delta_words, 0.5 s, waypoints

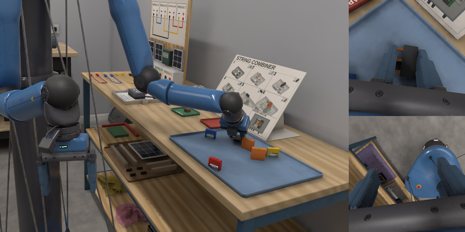R -210 418 674, 8 99 -8, -99 8 -11, 94. L 270 444 1153, 31 71 64, 91 -1 -42, 34. Base. Camera 472, 2 32 95, 100 -8 0

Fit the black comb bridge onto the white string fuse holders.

R right 0 L left 43 up 43 near 9 tipnear 14 ccw 13 tipright 22 close 11 B500500500
